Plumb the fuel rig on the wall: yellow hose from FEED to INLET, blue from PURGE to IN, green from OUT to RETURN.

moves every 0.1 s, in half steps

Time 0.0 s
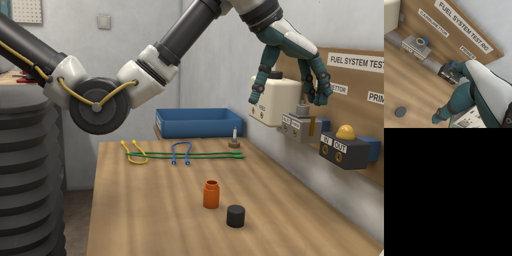C514 R540524407500600500598500522096t515488623i521606624m504606625r487607622l472604602e458528401

R496496501
Rm500498500
Ri498500500m500481499r500489501l500498501
Ri496500500m500456485r500458494l502476507
Ri495500500m502445462r502437467l506446496
Rm502459456r503449447l507439468
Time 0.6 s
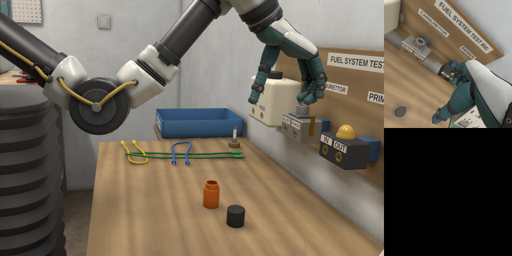C514 R539524406500600500598500522086t515488623i518605624m504572617r487577620l473589608e458528401

Ri498500500m502482469r502477457l505461455
R499496503l501489465
Rm500499494r500500496l500500486
Rm500500495r500500498l501500497
R496490501r500500498l501500498
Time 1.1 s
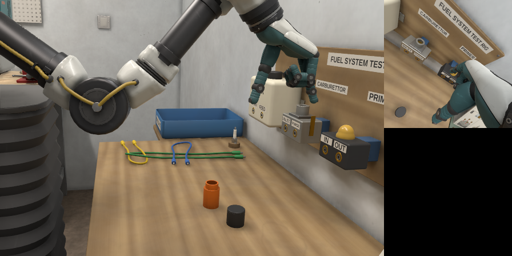C514 R540524407500600500598500522072t515488623i515605624m506543576r490540570l479538563e458528401

R496476501r500500498e499480496
R496458501r500500498l500500498e497462497
R498442501r500500498e497446499
R497442503l500500499e499444498
R497446503l500501499e497448499
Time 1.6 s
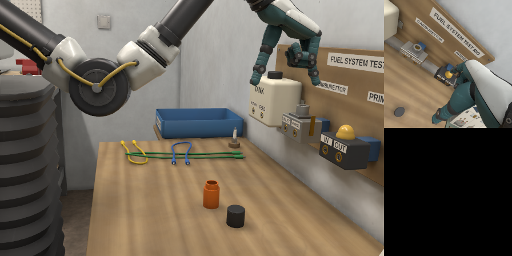C514 R539514406500600500598500522072t515488623i515605624m506543574r490539567l479538561e458519402

R499452503r500501499e497450497
R498456501e495454498
R498456501e495454498
R496460501e494458496
R497472503e492468496
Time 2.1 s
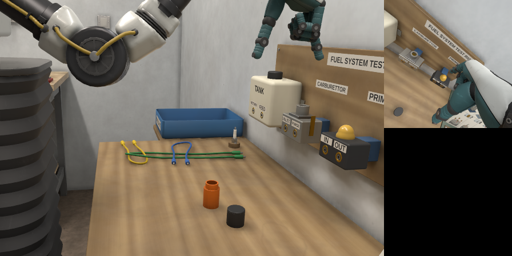C514 R540504406500600500598500522072t515488623i515605624m506543574r490540566l479539560e458507402

hold
hold
hold
R498496501
hold
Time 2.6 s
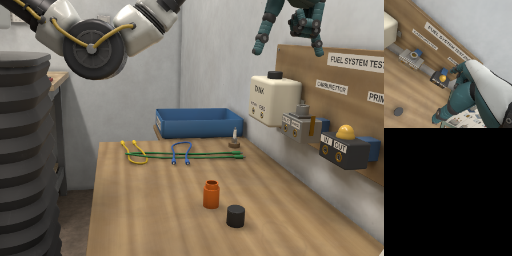C514 R540503406500600500598500522072t515488623i515605624m506543574r490540566l479539560e457506402

hold
B499501505
B497504514
B494507525
B491510535
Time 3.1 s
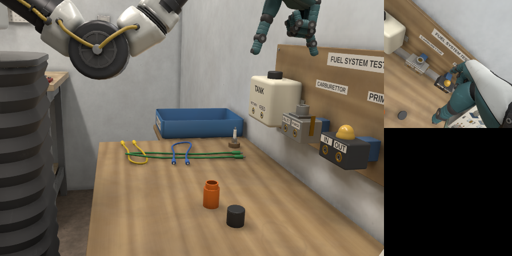C514 R540503416500600500596500527072t515488623i515605624m506543574r490540566l479539560e457506406

B488513545
B486515554
B483517563
B482518569
B480520574
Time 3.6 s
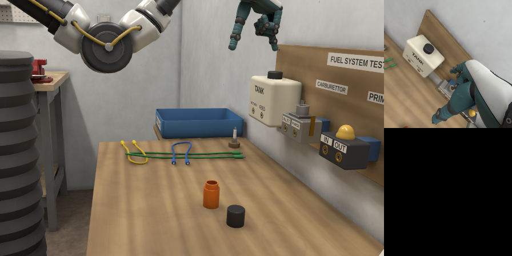C514 R531502459500600500588500547072t515488623i515605624m506543574r490540566l479539560e453506429

B479520578
B479521580
B479521582
B479521581
B479521578
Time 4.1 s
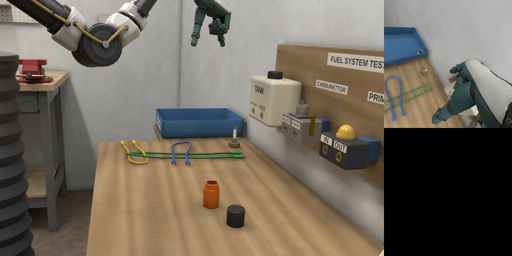C514 R509502506500600500572500569072t515488623i515605624m506543574r490540566l479539560e441506459

B480520575
B482518569
R497496499 B484517564
B486515556
B488513547
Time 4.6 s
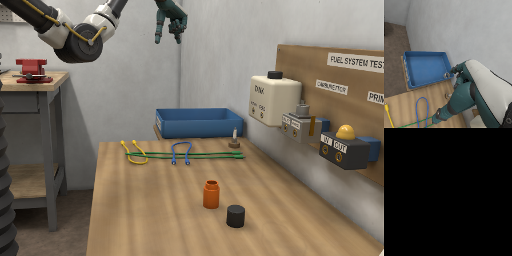C514 R476502545500600500551500586072t515488623i515605624m506543574r490540566l479539560e424506480

B490510537
B493508526
B496504516
hold
hold
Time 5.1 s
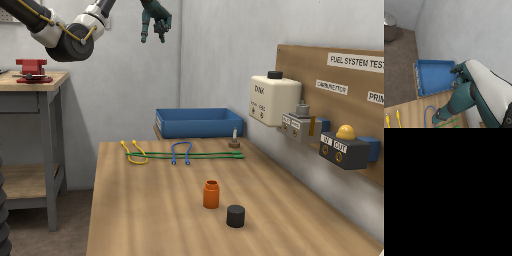C514 R465502554500600500545500589072t515488623i515605624m506543574r490540566l479539560e417505487

hold
hold
hold
hold
hold
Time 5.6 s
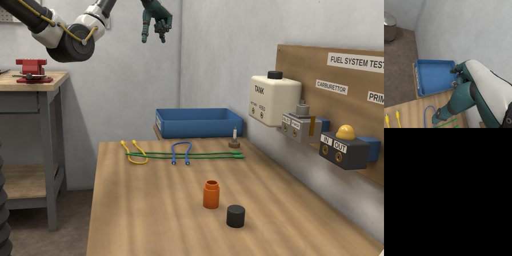C514 R465502554500600500545500589072t515488623i515605624m506543574r490540566l479539560e417506487

hold
hold
R494508496501504502500t500508502i500493502
R490522489503510501500t500512501i500489501
R482550479504520505500t500511501i500488501
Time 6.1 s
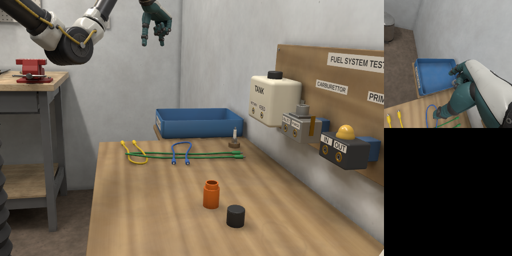C514 R465506553499600501549500587058t515497625i516596626m506543574r490540566l479539560e416507486

R478574472506528506500t500510498i500488495
R474602467506536511500t500509493i500488488
R473618465506540513500t500512486i500487483
R473628465506540513500t501511484i501490487
R476628466508538512500t501512489i501490494
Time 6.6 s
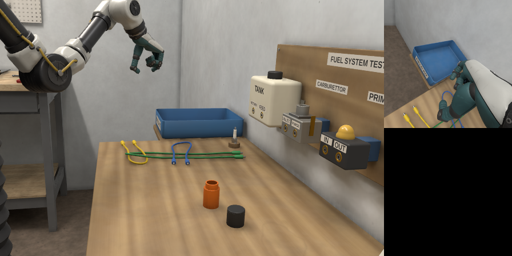C514 R459533545491599508573501568031t516514610i516576608m506543574r490540566l479539560e405524472

R476630468508538510500t501512495i501490499
R477632470510536509500t501510498i501495500
R479632471510534509500t501508499i501495500
R481630475509532508500t500499499i501496499r500500499l500500499
R485620482510528505500t500509496i502486493m500500498r500500497l500500498
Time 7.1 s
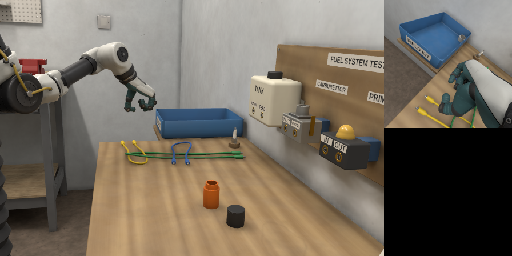C514 R454565539486597519590504544014t517525606i518566607m506543574r490540566l478539559e393534457

R489602487510522503500t499500500i500499500m500500501r500500499l501500500
R493572492507516502500t500501501m500500501r500500501
R494546496504510501500t501503499i500498500m500500501r500500501l501500500
R497520499t501500501i500502501r500500501l500500501
R498504501
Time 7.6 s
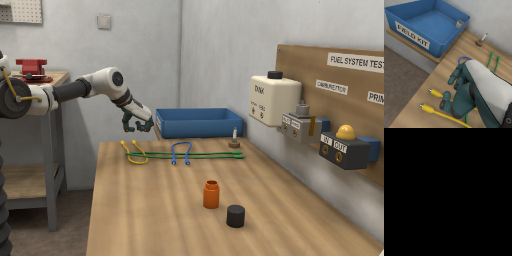C514 R453579537487596525594503535008t518530606i518563607m506543574r490540566l479539560e388536452

hold
Rt500499500
hold
Rl500500499
hold
R496494499
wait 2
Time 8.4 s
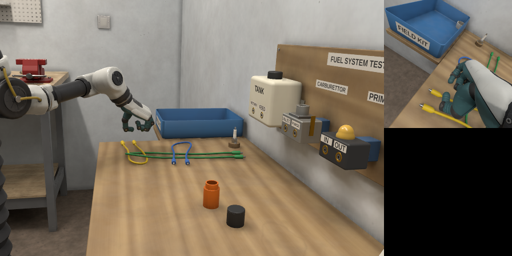C514 R453579537487596525594503535011t518529606i518566608m506543574r490540566l478539559e387536452

hold
R495520510503506501500
R491544518507510502500
R491556516
R496548508503504501500
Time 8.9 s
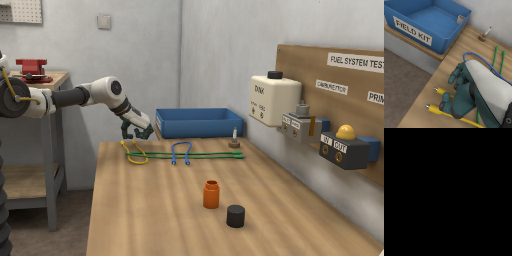C514 R452587540487595528595503531011t518529606i518566608m506543574r490540566l478539559e386536454

R505532502500506500500
R511518502500508500500
R511508502
R507506502499504498500
R503504501
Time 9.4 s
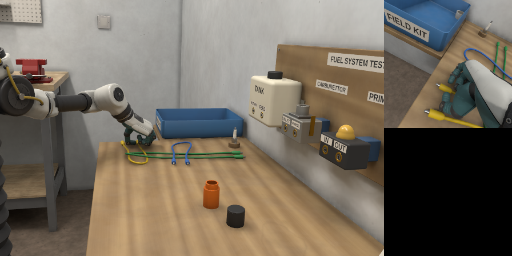C514 R455592541489595528596503527011t518528606i518565607m506543574r490540566l479539559e388535456

hold
hold
Rt500505500i500496501
R497498499
Ri500496500
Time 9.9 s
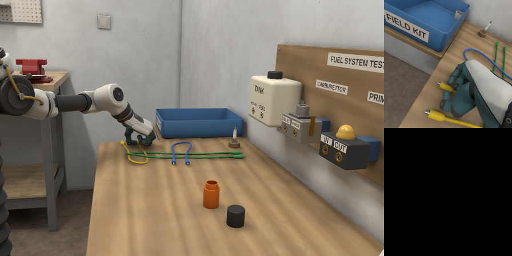C514 R455592541489595528596503527006t518532606i518563608m506543574r490540566l478539559e388535457

R496498499t500502500i500495500
Ri500495500
Rt500502500
Rt500501499i500498499
Rt501507496i502493496m500500498r500500497l500500498
